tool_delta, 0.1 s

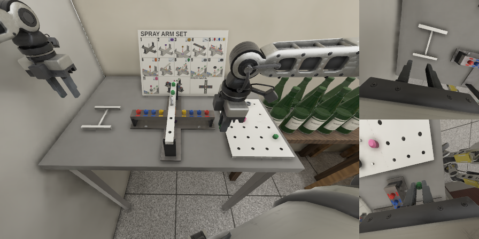R 140 329 287, 0 100 0, -1 0 -100, 15. L -374 270 379, 0 100 -1, 100 0 -1, 36. Base. Head -20 46. Camera 418, 0 72 69, 100 0 0

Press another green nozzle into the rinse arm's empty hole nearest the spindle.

R443490485500499500485 L500500500
